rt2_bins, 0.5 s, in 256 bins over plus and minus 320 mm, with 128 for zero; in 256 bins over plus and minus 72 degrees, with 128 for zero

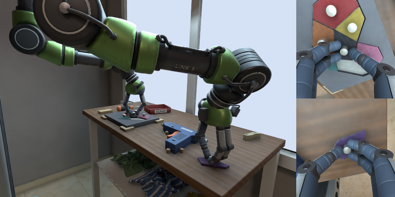R 363 -321 26, -1 -2 -100, -18 -98 2, 6, tips 0 -12 145, 12 11 147, -12 10 147. L 417 120 39, -2 3 -100, 80 -60 -3, 12, tips 0 14 145, 12 -16 146, -12 -14 146. Base. Camera -35 -546 261, 62 76 -19, 78 -63 1

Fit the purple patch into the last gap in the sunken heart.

0 129 136 140 128 127 129 255 128 129 128 128 128 128 128 128 128 128 129 135 128 127 129 225 128 129 128 128 129 128 128 128 128 128 128 128
